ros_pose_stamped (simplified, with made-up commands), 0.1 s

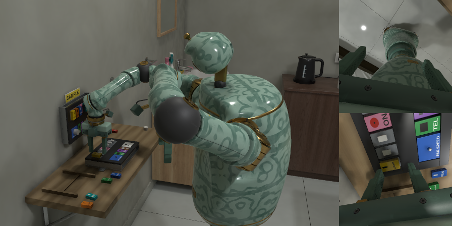R 497 -287 922, 0 1 -100, -91 41 0, 47. L 279 122 1113, 0 0 -100, 0 -100 0, 110. Base. Camera 409 1041 1567, -14 -93 -35, -99 15 2
right_pose: {position: {x: 0.4972, y: -0.2872, z: 0.9216}, orientation: {x: -0.545, y: 0.838, z: 0.002, w: 0.003}}
right_gripper: {position: 0.0474}
left_pose: {position: {x: 0.2785, y: 0.1216, z: 1.1125}, orientation: {x: -1.000, y: 0.000, z: 0.000, w: 0.000}}
left_gripper: {position: 0.1100}
base: {forward: 0.0000, left: 0.0000, turn_left: 0.000}

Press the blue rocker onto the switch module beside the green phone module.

right_pose: {position: {x: 0.4740, y: -0.2518, z: 0.9254}, orientation: {x: -0.549, y: 0.836, z: 0.000, w: -0.001}}
right_gripper: {position: 0.0489}
left_pose: {position: {x: 0.2784, y: 0.1218, z: 1.1124}, orientation: {x: -1.000, y: 0.000, z: 0.000, w: 0.000}}
